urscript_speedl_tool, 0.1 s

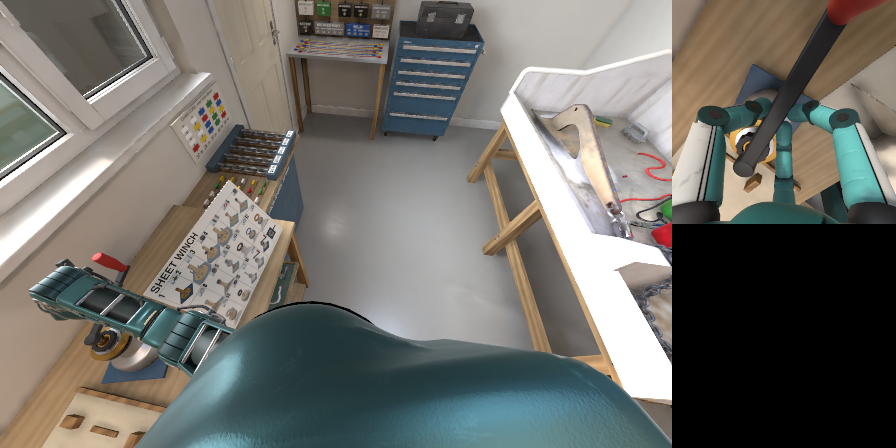R -616 632 164, -16 98 14, 99 14 9, 16, tips 0 -24 153, 11 6 148, -11 6 147. Base. Camera 832, 0 83 56, 100 0 0

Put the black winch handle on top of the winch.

speedl(in_tool([-0.001, 0.005, 0.024, 0.00, 0.00, 0.00]), a=5)
rq_move(253)
set_thumb([0.000, 0.000, 0.000])
set_index([0.000, 0.000, 0.000])
set_middle([0.000, 0.000, 0.000])
set_base([0.000, 0.000, 0.00])
